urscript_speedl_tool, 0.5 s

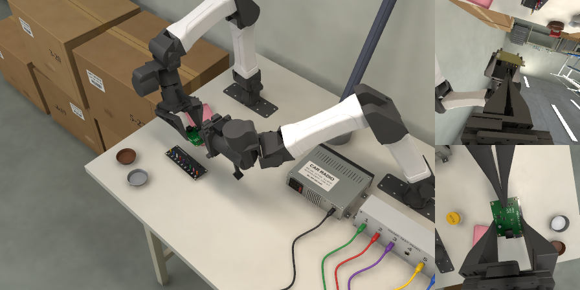R -74 862 823, 23 92 -31, -76 -4 -65, 49. L -50 835 788, -63 13 77, -77 6 -64, 0. Camera 995, -1 74 67, 100 1 0

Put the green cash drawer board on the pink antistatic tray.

speedl(in_tool([0.001, -0.002, -0.001, 0.00, 0.00, -0.01]), a=5) # right
rq_move(123) # right
speedl(in_tool([-0.010, 0.006, 0.001, -0.02, -0.01, 0.02]), a=5) # left
rq_move(255) # left
